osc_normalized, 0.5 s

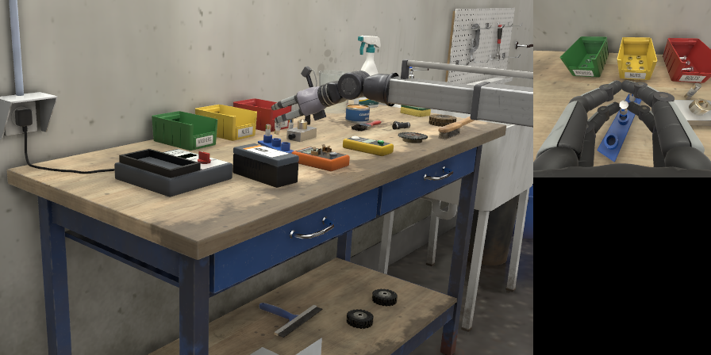R 165 -1065 103, 10 -90 -42, -99 -11 0, 0, tips 18 -7 146, 18 6 146, -18 15 147, -18 -11 147. Camera 1576 50 453, -74 -61 -29, -64 77 3

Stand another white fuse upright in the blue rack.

[0.007, -0.023, -0.075, 0.086, 0.005, 0.000, 1.00, 0.000, 0.000, 0.000, 0.000, 0.000, 0.000, 0.000, 0.000, 0.000, 0.000, 0.000, 0.000]
